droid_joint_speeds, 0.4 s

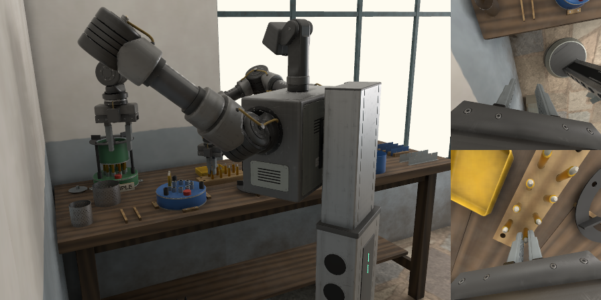R joints 106 24 -126 90 -61 14 52, 573 -242 60, 0 0 -100, -97 -23 0, 10. L joints 149 43 -129 116 -78 38 99, 431 350 320, 0 0 -100, -80 -61 0, 41. Torso joints 682. Base. Camera -462 1057 582, 58 -78 -25, -81 -59 -3

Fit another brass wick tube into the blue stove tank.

[0.13, 0.00, 0.05, 0.04, -0.10, 0.09, 0.02, 1.00, 0.00, 0.00, 0.00, 0.00, 0.00, 0.00, 0.00, 0.63, 0.000, 0.000, 0.000, 0.000]
